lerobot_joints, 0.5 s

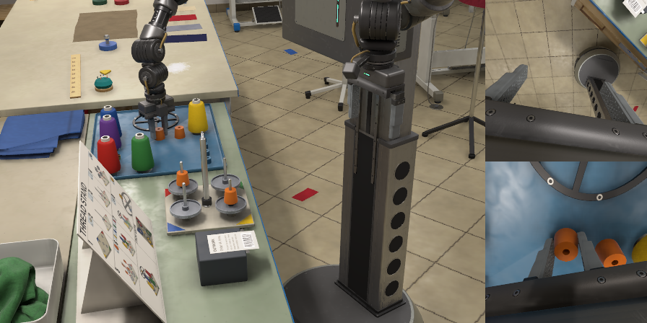R joints 74 59 -122 90 -44 -8 24, 413 -489 25, 0 0 -100, -100 -9 0, 34. L joints -13 125 12 125 -66 25 138, 367 478 412, 0 0 -100, 0 -100 0, 110. Torso joints 892. Base. Camera 1231 1393 984, -46 -76 -47, -85 53 -3
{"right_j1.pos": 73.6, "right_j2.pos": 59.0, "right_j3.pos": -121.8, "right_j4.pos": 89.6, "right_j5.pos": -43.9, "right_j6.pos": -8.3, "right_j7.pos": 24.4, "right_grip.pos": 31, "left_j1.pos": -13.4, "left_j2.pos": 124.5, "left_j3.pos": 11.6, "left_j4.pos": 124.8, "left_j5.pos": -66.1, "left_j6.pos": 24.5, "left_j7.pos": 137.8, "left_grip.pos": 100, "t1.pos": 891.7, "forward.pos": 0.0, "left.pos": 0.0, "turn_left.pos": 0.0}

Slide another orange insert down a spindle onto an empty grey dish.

{"right_j1.pos": 81.1, "right_j2.pos": 56.5, "right_j3.pos": -121.1, "right_j4.pos": 100.6, "right_j5.pos": -52.5, "right_j6.pos": -11.3, "right_j7.pos": 35.9, "right_grip.pos": 0, "left_j1.pos": -13.5, "left_j2.pos": 124.6, "left_j3.pos": 11.6, "left_j4.pos": 124.6, "left_j5.pos": -66.1, "left_j6.pos": 24.7, "left_j7.pos": 137.6, "left_grip.pos": 100, "t1.pos": 890.8, "forward.pos": 0.0, "left.pos": 0.0, "turn_left.pos": 0.0}
